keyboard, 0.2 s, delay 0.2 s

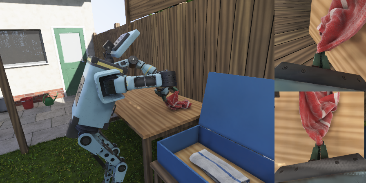R 208 462 1270, 31 91 29, 70 -1 -72, 4. L 359 443 1431, 77 60 -20, -41 72 56, 3. Base. Camera 776, -2 28 96, 100 6 0

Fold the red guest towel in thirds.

R> r6 s1 x1 L> a4 r4 w1 q1 j1
